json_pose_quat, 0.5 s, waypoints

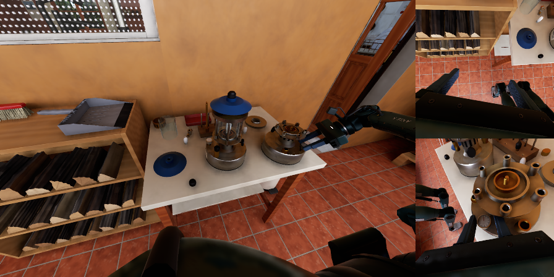R 439 -516 97, 24 67 -70, 94 -34 0, 38. L 320 379 291, 41 -11 -91, -26 -97 0, 110. Base. Camera 112 -20 491, 75 -18 -64, -23 -97 0
{"right": {"position": [0.439, -0.516, 0.097], "rotation": [0.223, -0.754, -0.530, -0.318], "gripper": 0.038}, "left": {"position": [0.320, 0.379, 0.291], "rotation": [0.028, 0.968, -0.128, 0.214], "gripper": 0.110}, "base": [0.000, 0.000, 0.000]}

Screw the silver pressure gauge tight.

{"right": {"position": [0.439, -0.517, 0.097], "rotation": [0.200, -0.787, -0.481, -0.330], "gripper": 0.017}, "left": {"position": [0.320, 0.379, 0.292]}}
